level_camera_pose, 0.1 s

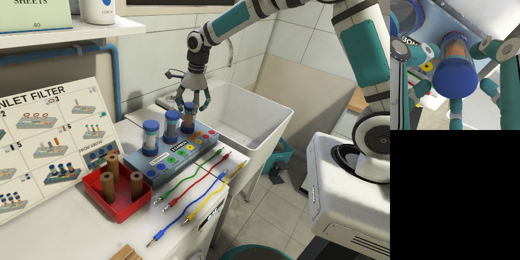R 45 441 797, 0 100 0, 84 0 54, 69, tips 0 -43 146, 40 -14 146, 26 33 146, -23 35 146, -40 -12 146. Base. Camera 599, 8 57 82, 99 -14 0
R511610449500600500584500554069t500500500i500500500m500500500r500500500l500500500 B500500500

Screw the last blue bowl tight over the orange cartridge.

R511610449500600500584500554071t500499500i501501501m499502501r498500500l499499500
